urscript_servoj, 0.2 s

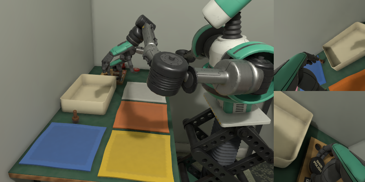R joints 28 55 -12 94 39 -69 28, 565 -444 39, -1 -1 -100, 95 -30 0, 49, tips 16 15 124, 24 78 125, 6 79 125, -10 43 56, -22 42 50. L joints 102 22 -77 106 60 -98 78, 496 -25 244, 0 0 -100, -100 0 0, 96, tips 15 12 123, 21 -106 124, 4 -106 125, -13 -107 122, -28 -104 102. Torso joints 220. Base. Camera 409 823 557, 0 -90 -44, -100 -3 4
servoj([0.4896, 0.9584, -0.2021, 1.6377, 0.6878, -1.2089, 0.4962]) # right
rq_move(124) # right
set_thumb([0.016, 0.015, 0.124]) # right
set_index([0.024, 0.078, 0.125]) # right
set_middle([0.006, 0.079, 0.125]) # right
set_ring([-0.010, 0.043, 0.056]) # right
set_little([-0.022, 0.042, 0.050]) # right
servoj([1.7862, 0.3850, -1.3375, 1.8453, 1.0500, -1.7027, 1.3620]) # left
rq_move(0) # left
set_thumb([0.015, 0.012, 0.123]) # left
set_index([0.021, -0.106, 0.124]) # left
set_middle([0.004, -0.106, 0.125]) # left
set_ring([-0.013, -0.107, 0.122]) # left
set_little([-0.028, -0.104, 0.102]) # left
set_torso([0.220])
set_base([0.000, 0.000, 0.0000])

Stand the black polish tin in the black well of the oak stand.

servoj([0.4894, 0.9554, -0.2044, 1.6322, 0.6851, -1.2036, 0.4948]) # right
rq_move(164) # right
set_thumb([0.016, 0.033, 0.121]) # right
set_index([0.023, 0.070, 0.124]) # right
set_middle([0.006, 0.071, 0.123]) # right
set_ring([-0.010, 0.042, 0.056]) # right
set_little([-0.021, 0.042, 0.050]) # right
servoj([1.7861, 0.3838, -1.3380, 1.8431, 1.0498, -1.7020, 1.3611]) # left
set_base([0.000, 0.000, 0.0001])
